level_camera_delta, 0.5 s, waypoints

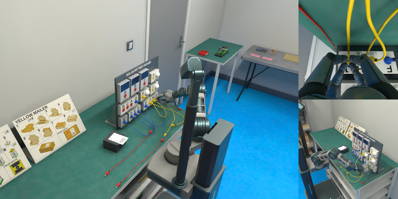R 139 1135 1809, -68 57 47, -73 -58 -35, 12, tips 0 -14 157, 13 0 160, 0 16 158, -16 0 157. Base. Camera 1214, 2 53 85, 100 -4 0

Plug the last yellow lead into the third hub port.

R496497505500500500497t500503500i488500492m500500500r500500501 B500500500
